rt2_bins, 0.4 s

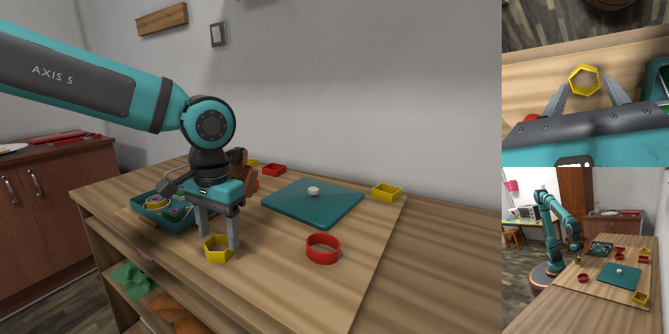R 533 -202 53, 0 0 -100, -18 98 0, 67. Base. Camera 304 -543 340, 65 68 -34, 71 -70 -5

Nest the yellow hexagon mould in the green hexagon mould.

0 128 128 122 128 128 128 100 128 128 128
